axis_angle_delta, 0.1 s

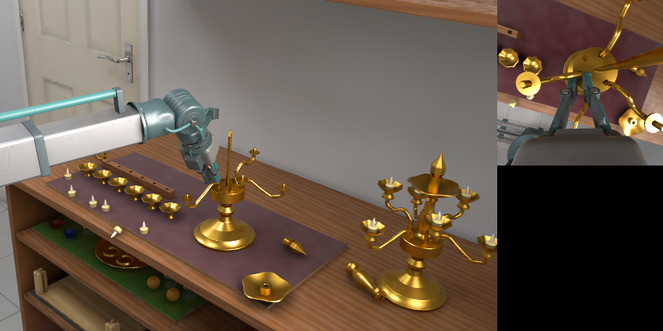R 918 -189 168, 53 11 -84, 35 -93 10, 8. Base. Camera 54 -962 721, 72 56 -41, 63 -77 7

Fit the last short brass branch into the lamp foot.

gripper: 1.8
base: 0.0 0.0 0.0
